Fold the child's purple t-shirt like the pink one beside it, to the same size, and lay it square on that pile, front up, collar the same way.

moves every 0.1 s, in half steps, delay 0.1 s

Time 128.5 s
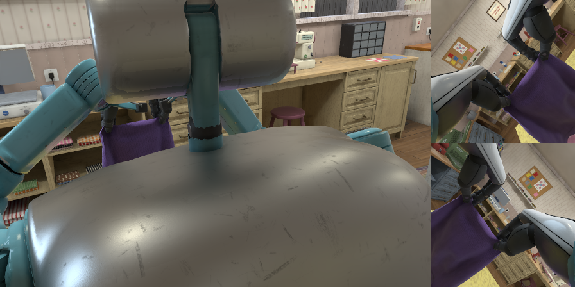C522 R459560457480590539436458564001t516534625i522550626m505550626e529583431 L432560444479590539515542411000t513463624i521449626m504450625e396567367

R463500539e498484506 L462500537
R464500541e504476511 L464500538503500502500
R467498543503500502500e498478509 L467500540
R467500543e492484504 L467500540
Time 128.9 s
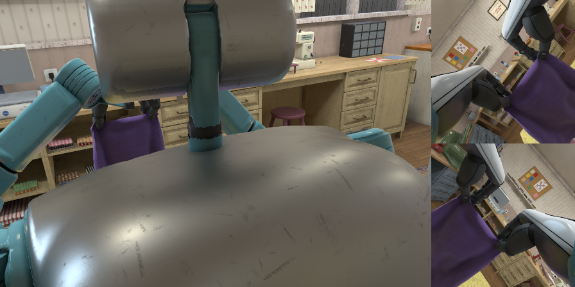C522 R451560466479589541436456563001t516534625i522550626m505550626e528579433 L424560452478589540515544411000t513463624i521449626m504450625e395566366

R466502542e494480505 L467500540503500500500
R469500541e498472509 L469498541504500501500
R472498544503500502500e495476506 L470498543
R473498545 L472500544
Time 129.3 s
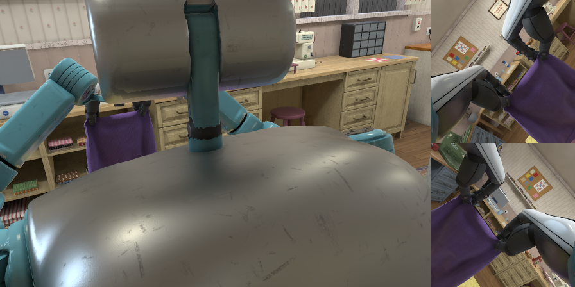C522 R445560474479589541436455563001t516534625i522550626m505550626e527575434 L417560460478588541515545412000t513463624i521449626m504450625e396566367

R472500544503498502500 L473500542503500502500
R473500545 L473500542
R475502546503500502500 L475502544
R476504545 L476506542503500500500
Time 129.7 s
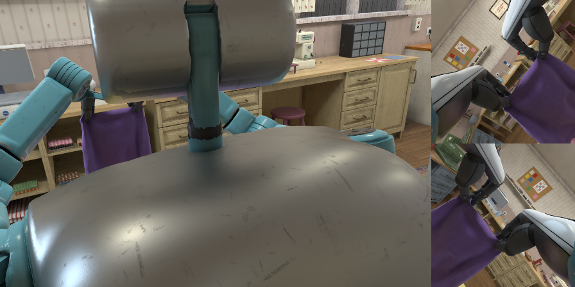C522 R438560484478588543436454562001t516534625i522550626m505550626e523571433 L411560470477588542515546412000t513463624i521449626m504450625e398564369

R479508542 L480508540504500501500
R482510537503500502500 L481510536
R486510532 L486510532
R489508524 L490508523
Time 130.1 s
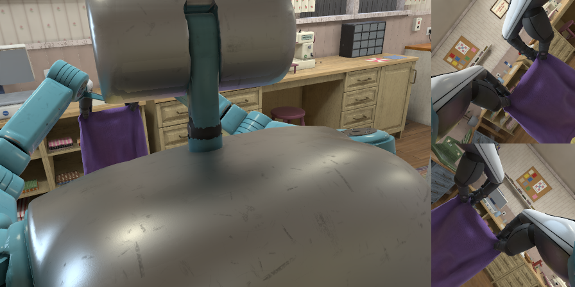C522 R434562492477587544437453561001t516534625i522550626m505550626e519568432 L407562478477587543515547413000t513463624i521449626m504450625e402562372

R492504517 L494504515
L495502506502500501500
R499500502
hold
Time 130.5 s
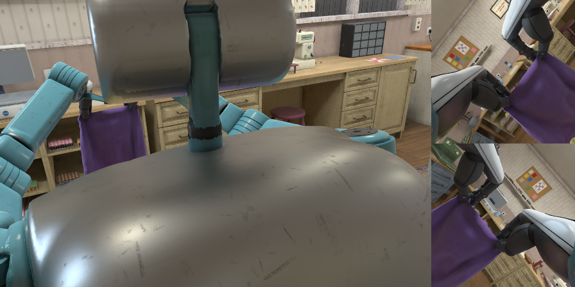C522 R432563495477587544437452561001t516534625i522550626m505550626e517567432 L406563481477587544514548413000t513463624i521449626m504450625e404561373

hold
hold
hold
hold
